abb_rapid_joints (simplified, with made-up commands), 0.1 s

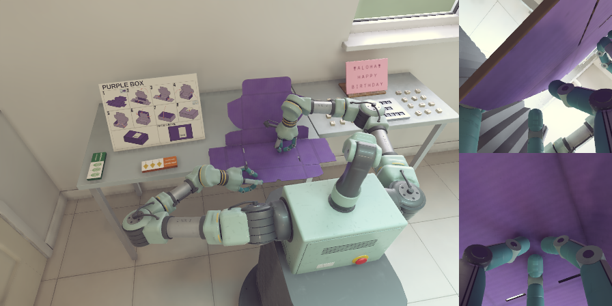R joints 96 16 -90 93 -119 105 -79, 502 -12 818, 4 6 -100, 54 -84 -3, 14, tips 0 -16 147, 13 8 147, -11 6 146. L joints 41 75 -54 135 -80 43 15, 343 145 810, 14 -86 -48, 95 -1 30, 34, tips 0 25 147, 21 -12 146, -22 -12 147. Torso joints 185. Base. Camera -358 354 1724, 69 -10 -72, -16 -99 -2
T_ROB_R: MoveAbsJ [95.7,16.5,-90.2,93.1,-119.4,105.4,-79.1], v10, fine, tool0;
T_ROB_R: g_MoveTo 13.9;
T_ROB_R: Set_thumb [0.0,-16.2,147.1];
T_ROB_R: Set_index [13.4,8.2,147.2];
T_ROB_R: Set_middle [-11.3,6.3,146.1];
T_ROB_L: MoveAbsJ [41.4,75.0,-53.8,135.2,-80.3,43.4,15.5], v10, fine, tool0;
T_ROB_L: g_MoveTo 33.8;
T_ROB_L: Set_thumb [0.0,25.3,146.7];
T_ROB_L: Set_index [21.3,-12.2,146.3];
T_ROB_L: Set_middle [-21.5,-12.4,146.7];
Set_torso [184.9];
Set_base [0.0,0.0,0.0];

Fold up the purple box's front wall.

T_ROB_R: MoveAbsJ [94.7,16.4,-90.8,93.2,-119.9,104.9,-78.8], v60, fine, tool0;
T_ROB_R: g_MoveTo 32.2;
T_ROB_R: Set_thumb [0.0,-21.2,150.1];
T_ROB_R: Set_index [16.4,10.2,149.2];
T_ROB_R: Set_middle [-25.3,17.2,152.1];
T_ROB_L: MoveAbsJ [46.5,72.0,-53.4,135.1,-84.6,47.5,20.9], v300, fine, tool0;
T_ROB_L: g_MoveTo 34.3;
T_ROB_L: Set_thumb [0.0,25.0,147.2];
T_ROB_L: Set_index [21.4,-12.2,146.3];
T_ROB_L: Set_middle [-22.0,-12.1,146.8];
Set_base [0.0,-0.1,0.0];
